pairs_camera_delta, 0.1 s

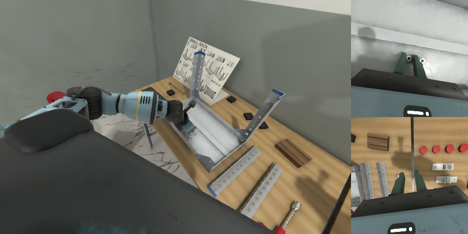R 533 205 272, 24 44 86, 72 51 -46, 26. L 81 61 690, 41 40 82, 52 63 -57, 20. Base. Head 28 49. Camera 576, 0 -66 -75

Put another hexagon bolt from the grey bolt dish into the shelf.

R: position x=+0 y=+0 z=+0 | L: position x=+3 y=-8 z=-11 rotation rx=+2.5 ry=+0.4 rz=-1.0 grip=+7 | base forward=+0 left=+0 turn_left=+0.0
